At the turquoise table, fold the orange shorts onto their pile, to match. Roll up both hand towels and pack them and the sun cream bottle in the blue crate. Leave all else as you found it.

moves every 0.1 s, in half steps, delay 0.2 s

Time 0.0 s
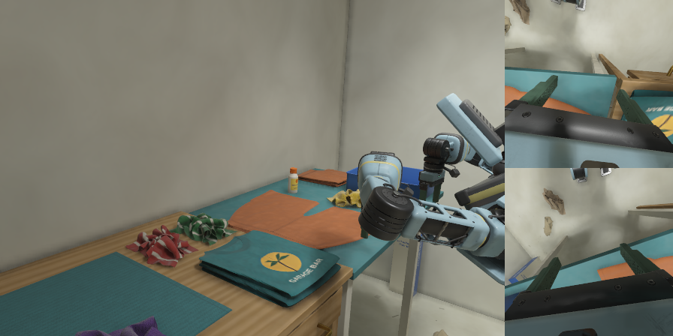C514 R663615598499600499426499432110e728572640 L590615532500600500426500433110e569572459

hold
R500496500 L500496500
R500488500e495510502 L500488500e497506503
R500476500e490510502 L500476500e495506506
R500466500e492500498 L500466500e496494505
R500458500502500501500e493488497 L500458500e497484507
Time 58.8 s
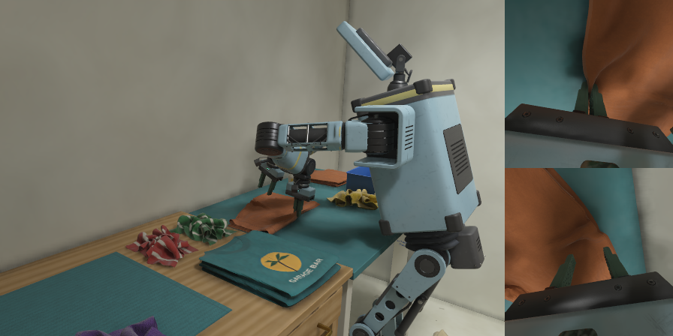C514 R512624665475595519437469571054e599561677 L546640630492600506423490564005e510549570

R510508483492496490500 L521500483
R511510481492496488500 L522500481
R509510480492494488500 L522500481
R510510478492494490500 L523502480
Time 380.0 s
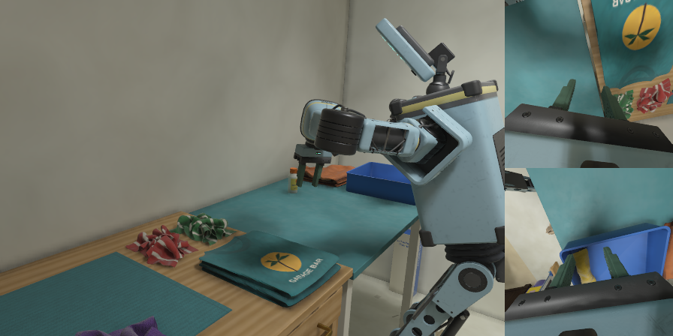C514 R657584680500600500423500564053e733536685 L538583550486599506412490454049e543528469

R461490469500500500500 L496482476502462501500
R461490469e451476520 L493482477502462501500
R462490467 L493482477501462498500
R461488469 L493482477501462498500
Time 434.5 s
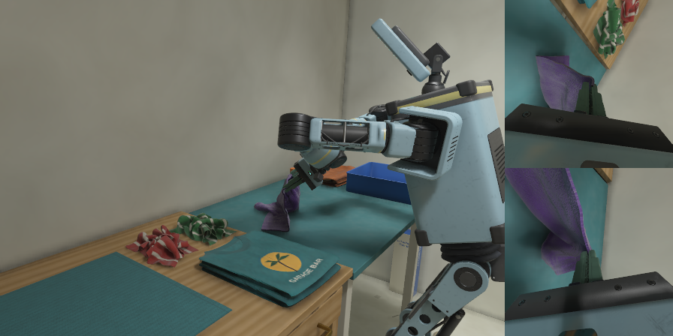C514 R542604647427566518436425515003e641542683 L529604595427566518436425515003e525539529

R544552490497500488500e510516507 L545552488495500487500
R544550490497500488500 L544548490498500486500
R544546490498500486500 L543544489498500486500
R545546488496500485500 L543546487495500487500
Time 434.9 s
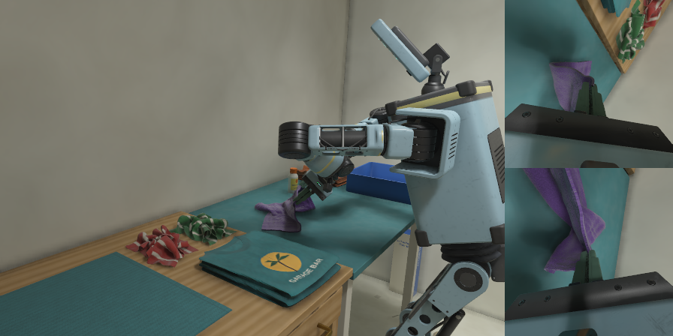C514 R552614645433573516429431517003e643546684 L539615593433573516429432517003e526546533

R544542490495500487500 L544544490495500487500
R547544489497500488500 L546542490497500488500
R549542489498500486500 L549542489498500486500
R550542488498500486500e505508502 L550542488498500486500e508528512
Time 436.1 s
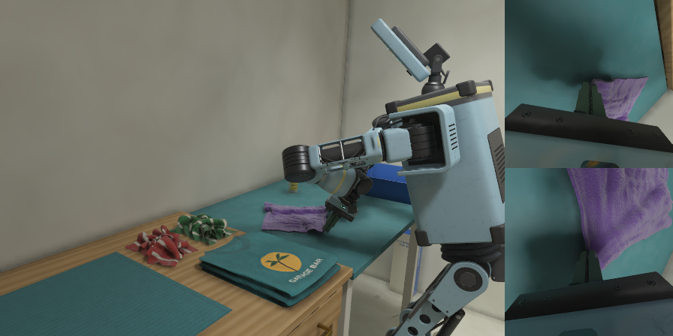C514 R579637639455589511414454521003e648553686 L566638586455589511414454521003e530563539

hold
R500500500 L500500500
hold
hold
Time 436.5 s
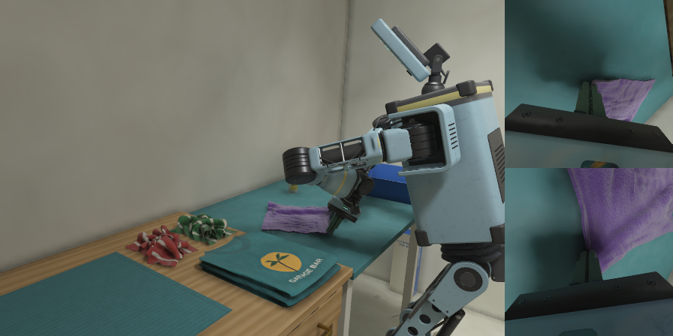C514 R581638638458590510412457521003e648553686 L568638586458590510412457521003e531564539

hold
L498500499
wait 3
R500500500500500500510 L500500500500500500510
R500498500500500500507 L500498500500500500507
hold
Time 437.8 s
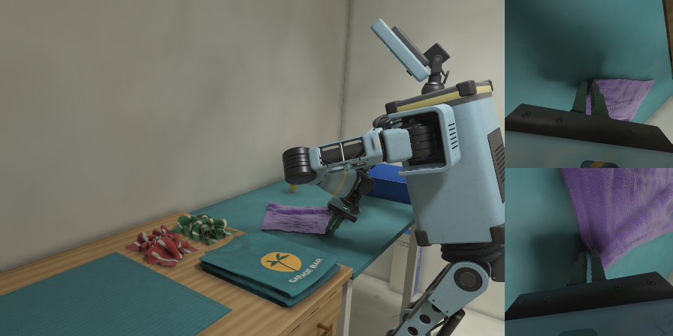C514 R581638638458590510412457521009e648553686 L568638586458590510413456521009e530564539

R505488498499500497510 L505488498499500497514
R512474499499500493500 L512474497499500493500e496482500
R517462497498500490504 L520462496497500488504
R520456494497500488500e498456504 L520456496497500488500
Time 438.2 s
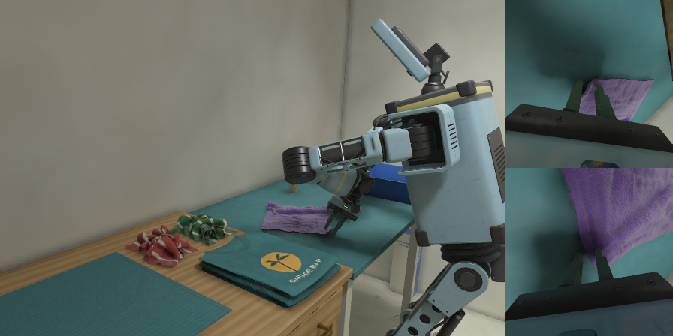C514 R582635638460591510411459521024e648551687 L569635585460591510412459521024e530562538

R518458490495508487500 L511458496496508489500
R511466485495522491500 L495468498495522491500
R505474480496532494504 L473474496494532493504
R498476475496534494500 L454476494496534494500
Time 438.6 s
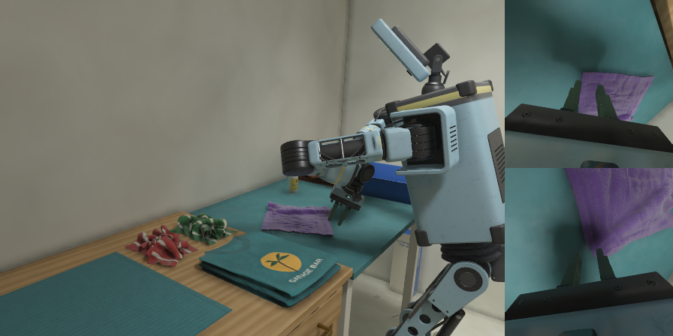C514 R586626636468594509410467529028e647544687 L571627585468594510410467529028e528556535

R494476469496534494500 L440476492496534494500
R490478465496534494500 L427478491496534494500
R487482461496534494504 L420480492496534494504e495452414
R485484456495534496500 L415482494496534494500
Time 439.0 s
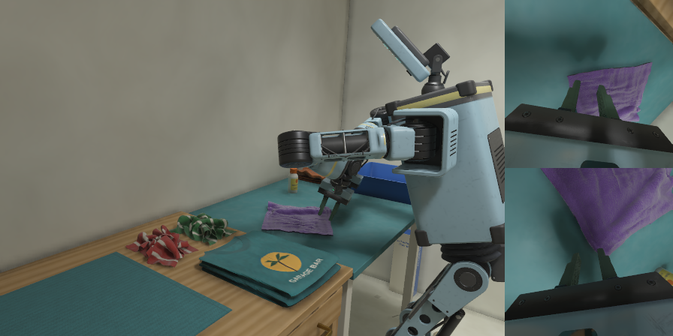C514 R585622630474596514418471549032e642544684 L561622583474596514418471549032e525548524

R483484455497534497500e454500461 L416484497495534496500
R481486456497534497500e455498460 L420486501495536496500
R481490456496534494504 L429490505496536494504
R482496457494534493500 L439494509496534494500
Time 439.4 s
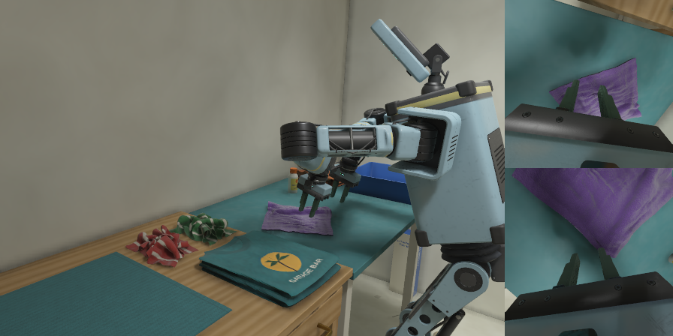C514 R581618620483597517434476571036e631544675 L541618582483597516434476571036e525539504

R482496459497534497500 L449496514497534497500
R483502459498534499500 L460500519496536498500
R482506457497534501500 L467504520497536501500
R482508459497534501500 L469508521497536501500
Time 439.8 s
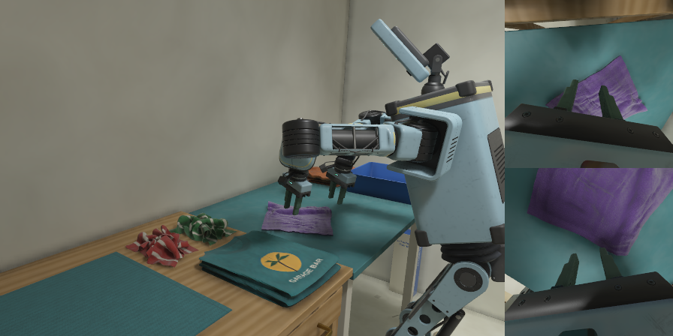C514 R578617612490598517451480585040e624546668 L530618584490598517450480585040e525537502

R480510458497534501503 L469512521497534501503
R478514457498534499500 L470514522498534499500e497500525
R477518454498534499500 L470516522498534499500
R477520454497534501500 L470518522497536501500
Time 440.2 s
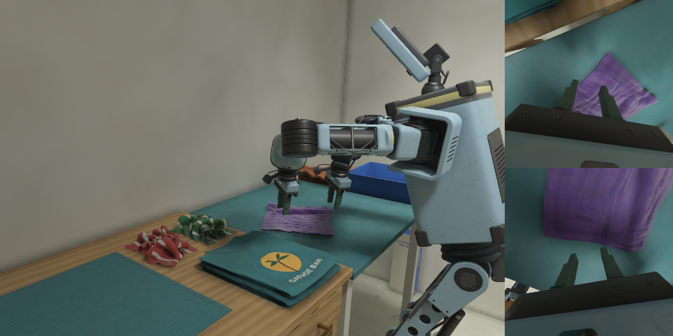C514 R574619603495598517475482595043e618550659 L524620589494598517474482595040e525538506

R475524453497534501500 L475524521497536501500
R475526453497534501500 L474526523498534499500
R480522462497526501500 L481522518500526500500
R490512482e498530479
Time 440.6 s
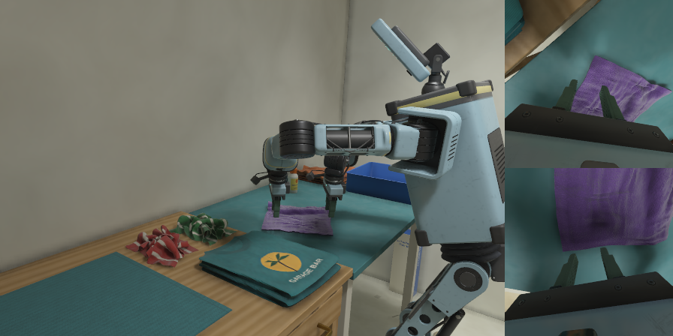C514 R568624591500599516503484599043e612556645 L517625594500599516502484599043e524541514

Re507536494 L497500501500504500500
R498504495500504500500e506536492 L497504503500504500500
R487516476500518500500e497528468 L488518512498516499500
R479526464500524500500 L484526515498524499500
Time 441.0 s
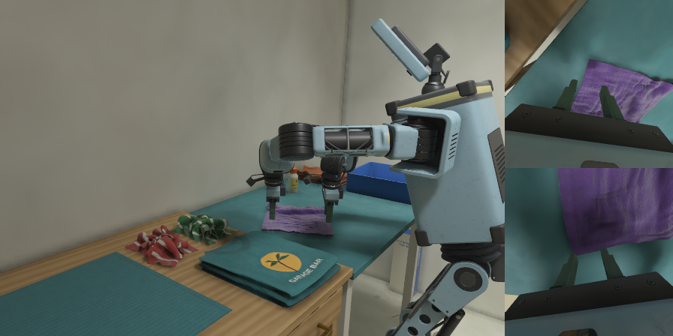C514 R567626589501599515509485598043e613563642 L515626595501599516509484598043e524542515

R483516475499516502500 L488514512499518502500
hold
R502500501 L502500501500500500500
hold
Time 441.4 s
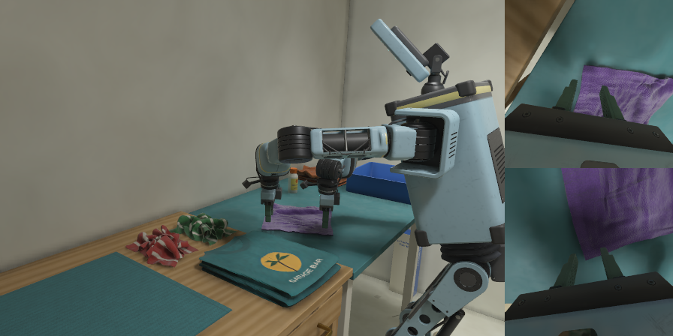C514 R564629584503599515521485597043e611566635 L513630598503599515521485597043e524544519

hold
hold
R502516495496500500500 L501514498497500501500
R503530488493500501500 L502530495492500503500e501504522
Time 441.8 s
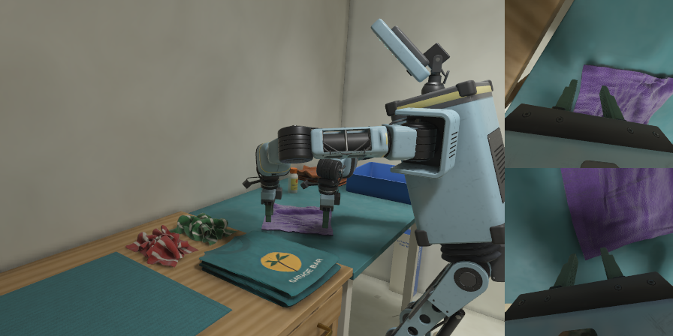C514 R564629584503599515521485597043e611566636 L513630598503599515521485597043e524544519

R504538486490500502500 L503538493490500502500
R504536486490500502500 L500534496490500502500
R503532493 L502530496
R501522498497500501500 L501524498497500501500
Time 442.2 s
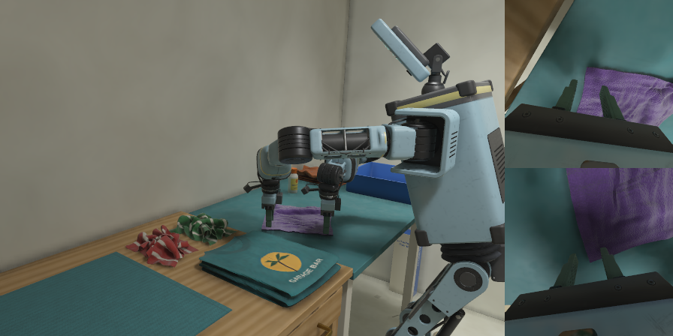C514 R565635581502600509521491597043e612569635 L514636597502600510521490597043e524545522

R500518500497500501500 L498520499497500501500
R500518500497500501494 L500518500497500501494
R501512503 L501510503
R503506508503500499489 L501504507502500501492
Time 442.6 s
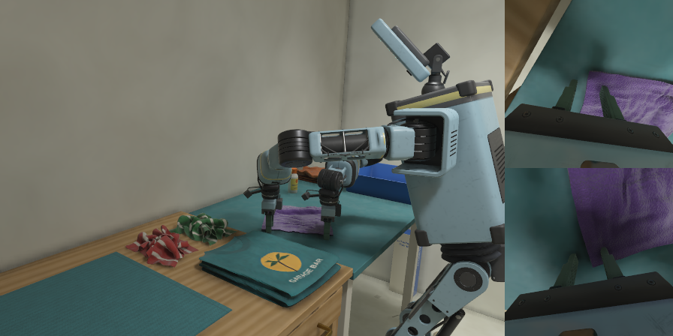C514 R565640581501600507521493598043e614572636 L514641596501600507521493598043e525548525

R503506512 L502500510503500499500
R501504512503500499492 L503500508503500499493
R503504512504500500500 L503500508503500499500
R502504510503500499492 L500500509503500499490
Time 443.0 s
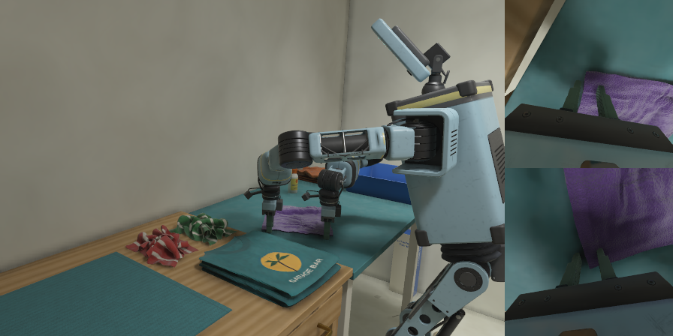C514 R565641582501600507521493597022e614572636 L514642598501600508521492597022e525549526

R502504510503500499500 L500500509503500499490
R502504510503500499492 L500500509503500499495
R502504510503500499494 L501500507
R503506508501500498495 L501502507
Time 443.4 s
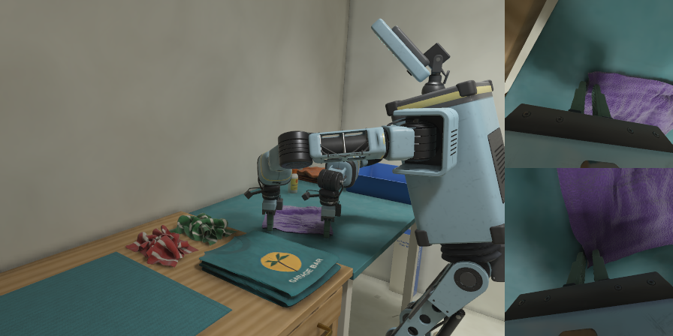C514 R566641583501600509521491597009e614572637 L515642599502600510521490597009e525549526

R502504510 L501502507
R502504510500500500500 L501502507
hold
hold
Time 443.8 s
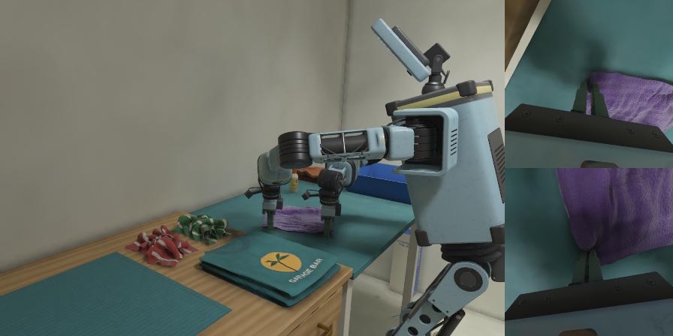C514 R566641585502600510521490597003e614572638 L515642601502599510521490597009e525550528

hold
hold
R500490504505504498500 L499488497504504500500
R499476506512506497500 L500472496510506498500
R500464504514508498500 L499462497514508498495
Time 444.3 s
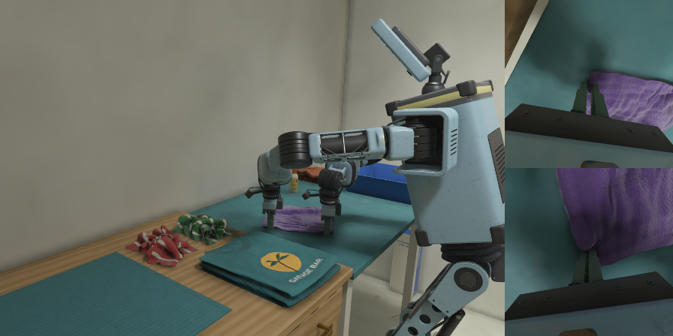C514 R566640585502599510521490597003e615572638 L515641601502599510521490597009e525550528

R500460504512506497500 L502460501514506498500e497480468
R500456509512498497500 L503456503512498497500e498478471
R502452519515488496500 L503452508512490497500e498480471
R505450528514484498500 L504450511514484498500e498482471
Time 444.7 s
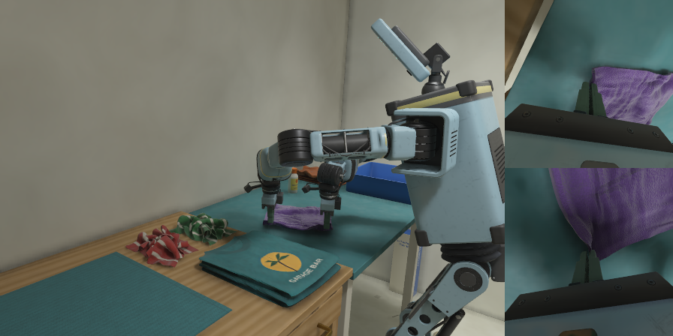C514 R566632587504598520524479595003e612566636 L515632601504598521524479595003e524546519

R508446536514484498500 L505448513514482498500e498480475
R512442550512484497500 L508442517512482497500e500478480
R515438558512484497500e502444543 L511440520512484497500e501478483
R517434565514484498500e505424546 L508436526514484498500e500476485
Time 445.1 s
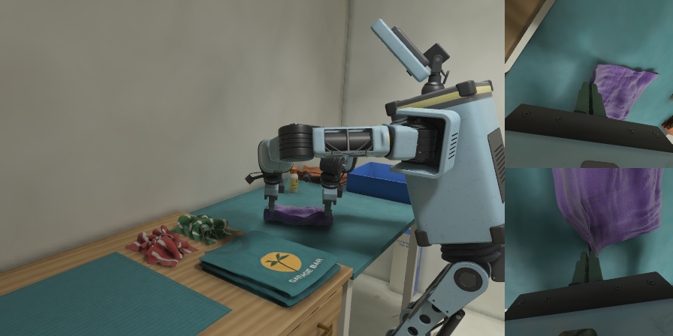C514 R568620595503595531512469594003e611558641 L516621603503595531512469594003e524541514

R517438563512484497500e507414543 L509442524512486497500
R510460540508490497500e505438527 L506460516507490499500
R504486515 L502486505503496499500
hold
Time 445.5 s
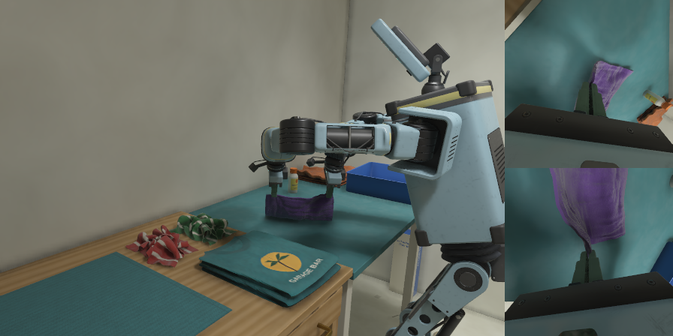C514 R571608607500592539502461592003e612543650 L518608608500592539502461592003e524537512

hold
hold
hold
hold
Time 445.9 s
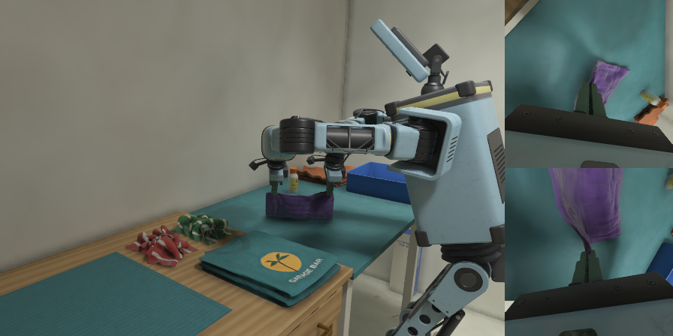C514 R571608607501592539502461592003e612543650 L518609608501592539502461592003e524537512

hold
hold
L502500501
hold
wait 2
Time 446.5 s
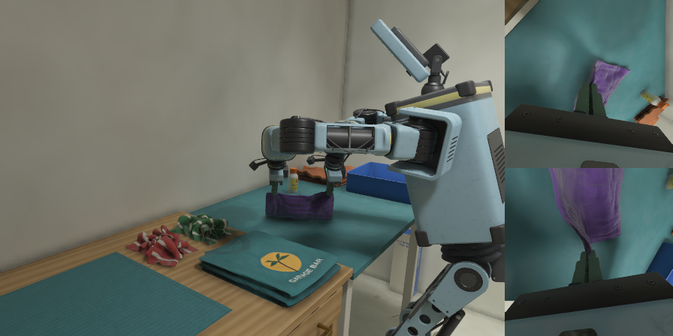C514 R571608607500592539502461592003e612543650 L518609608501592539502461592003e524537512

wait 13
R502472519506492501500e506470511 L502474505505492502500
R507444538513484501500e513432519 L507446510512484503500
R510430546513482501500e519414522 L508430512514482502500
R508434545513484501500e522412519 L508434512513482501500
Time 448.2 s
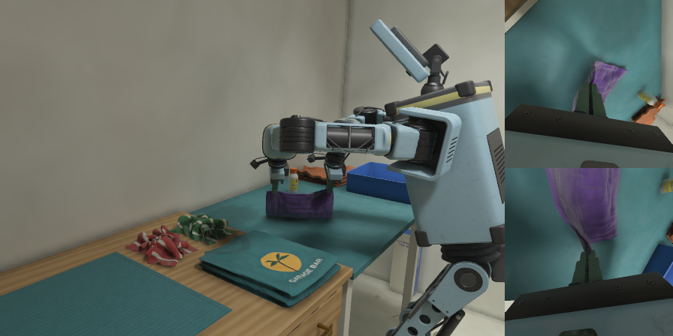C514 R571602611497590543497457590003e613536652 L518603609497590543497457590003e525535510

R504436548513484501500e524426520 L504438515513482501500
R502432549514482502500 L503434517514482502500
R500434548514482502500 L504434515514484502500
R498432548514482502500 L504432515514484504500
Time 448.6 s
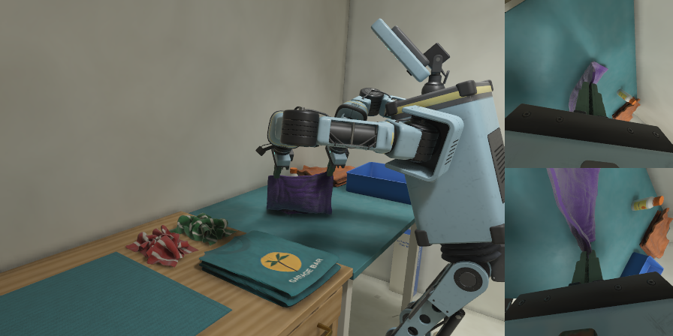C514 R572590620491586549488450586003e617523655 L519591612491586549487450586003e525531508

R496434547513484501500 L501436516513482501500
R494434548513484501500 L501436518513482501500
R491434549514482502500 L501434518514482502500e505474504
R491434549514482502500 L501434516514482504500e506470507
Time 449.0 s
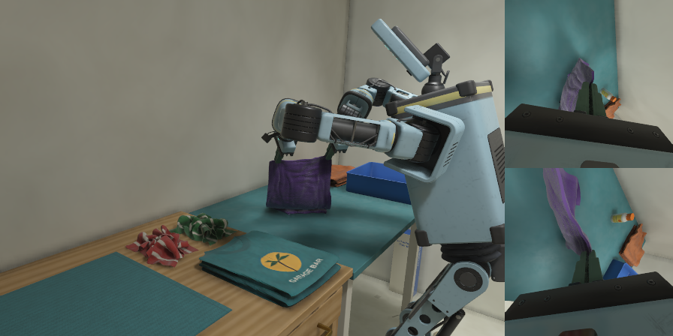C514 R572576630483581556478441578003e624513660 L520577615483581556478441578003e526527507

R489434548515482505500 L501434516515482507500
R485434548514482508500 L501436518514482508500
R482432549515482511500 L497434521515482511500
R481434551515482511500 L495434520515480511500
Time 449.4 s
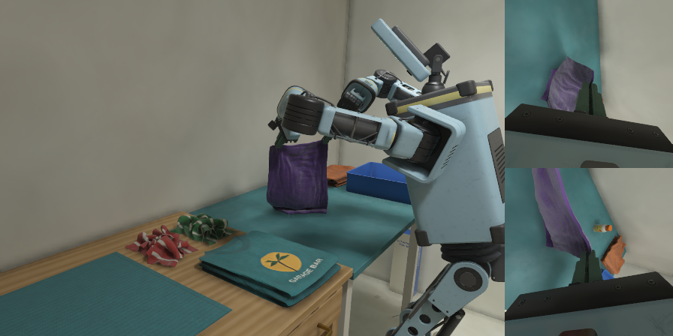C514 R569562641472574561470433568003e632505665 L520562619472574561470433568003e527522508

R479436552516480509500 L494434522515480511500
R478434554514480508500 L494434522515482511500e508468526
R476434553513482510500 L494432523515482511500
R474434552515482511500 L492432523515480511500
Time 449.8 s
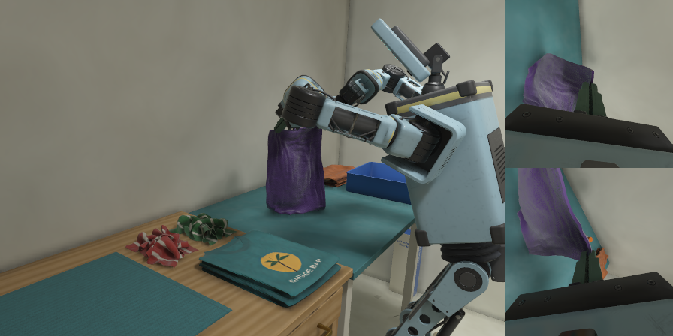C514 R564547652458565564467424556003e641499670 L519548624458565563467424556003e528517512

R471432555515480511500 L491434524516480509500
R468432556515480511500 L490434526516482509500
R468434556515482511500 L489434528513482510500
R466434555515482511500 L490432526515480511500e517466539
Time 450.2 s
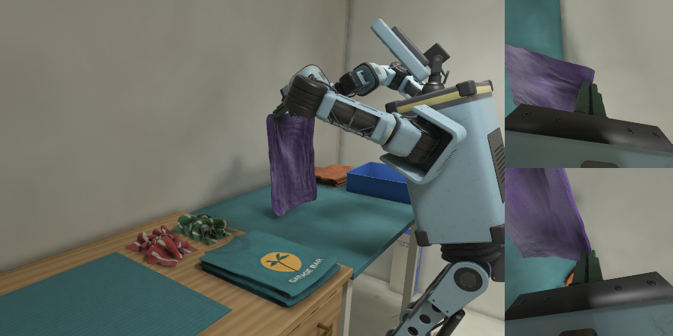C514 R557531665443553562466415541003e652496676 L517532630443553563466415541003e530509520

R464434554515480511500 L488432525515480511500
R466438550513482510500 L489438524513482510500
R479460532508488506500 L493460516508490506500
R492488512504496502500
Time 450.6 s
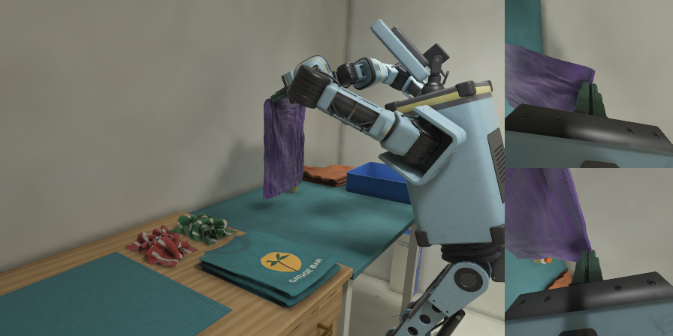C514 R551519675432543559468410529003e656497678 L515520635432543559468410529003e533504526

hold
hold
hold
R502500501
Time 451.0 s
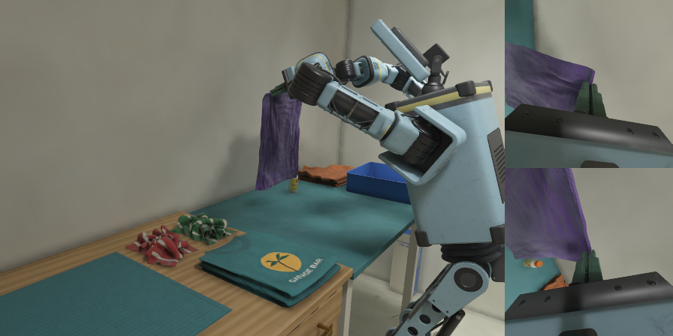C514 R549516678429541558469409526003e658497679 L514516636430541558469409526003e534503529

hold
hold
hold
hold
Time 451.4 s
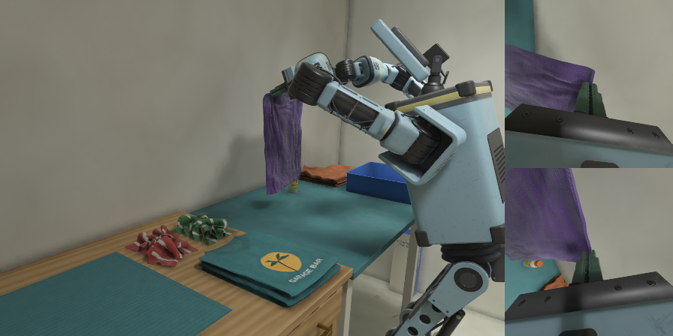C514 R549516678429541558469409526003e658497679 L515516636430541558469409526003e534503529

hold
hold
hold
hold
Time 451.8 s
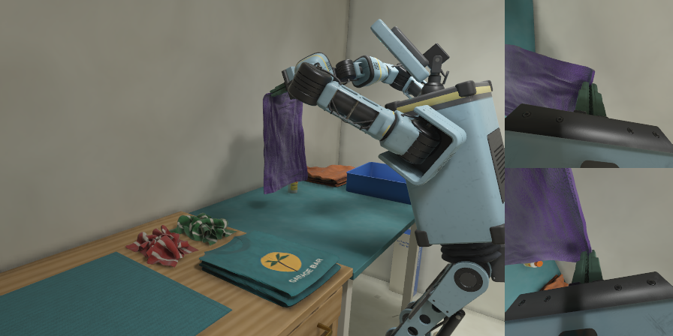C514 R549516678429541558469409526003e658497679 L515516636430541558469409526003e534503529

hold
hold
hold
hold
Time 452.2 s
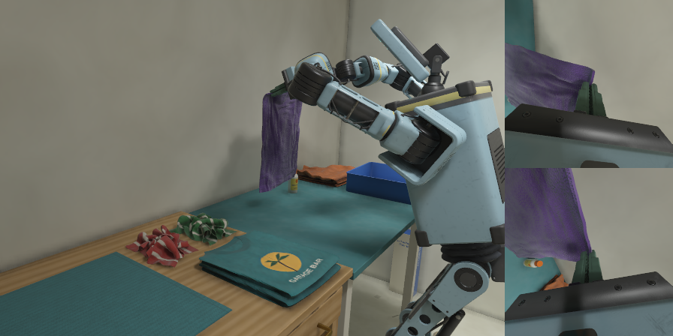C514 R549516678429541558469409526003e658497679 L515516636430541558469409526003e534503529

hold
hold
hold
hold
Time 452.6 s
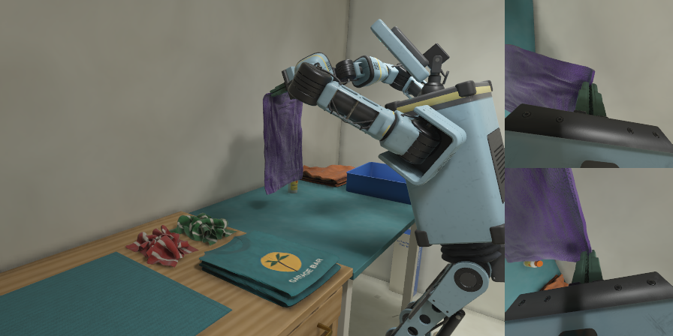C514 R549516678429541558469409526003e658497679 L515516636430541558469409526003e534503529

hold
hold
hold
hold
